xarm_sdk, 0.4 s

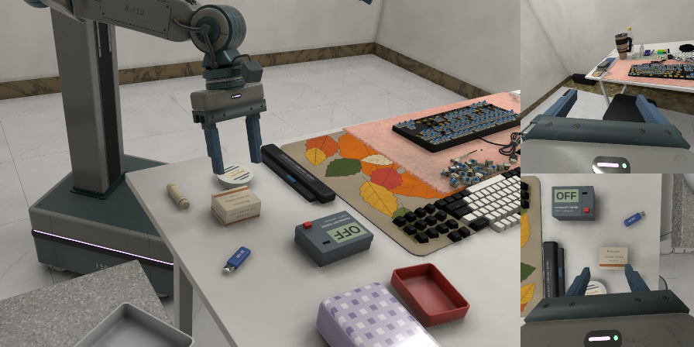R 535 -623 836, 27 -22 -94, -64 -77 0, 64. L 696 246 974, 93 -23 -29, -32 -90 -29, 110. Camera 706 -1291 1241, -16 84 -52, 97 24 8
right.set_servo_cartesian([534.8, -623.0, 836.3, -179.9, -20.3, -39.5])
right.set_gripper_position(491)
left.set_servo_cartesian([695.9, 245.7, 973.9, -135.2, -65.6, -61.6])
left.set_gripper_position(850)

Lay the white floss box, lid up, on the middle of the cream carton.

right.set_servo_cartesian([527.1, -607.9, 837.2, -179.9, -20.3, -38.7])
right.set_gripper_position(707)
left.set_servo_cartesian([695.7, 245.9, 973.9, -135.1, -65.7, -61.7])
